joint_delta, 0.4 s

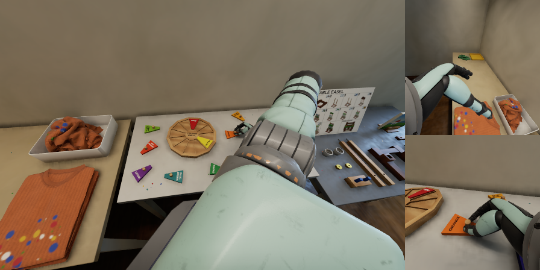R joints 0 93 -89 84 -71 -68 -90, 179 -606 25, 55 46 -70, 64 -77 0, 2, tips 13 29 104, 13 51 105, 5 36 61. L joints 91 88 -44 124 -139 103 -83, 463 238 560, 59 -52 -61, -63 -77 5, 81, tips 13 10 103, 18 -89 104, 3 -89 105. Torso joints 330. Base. Head -54 50. Camera 60 -64 634, 34 -52 -78, -81 -58 4

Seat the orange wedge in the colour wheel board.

R490605511633565500467498t500509499i501491499m500500495 B500500500 E501500
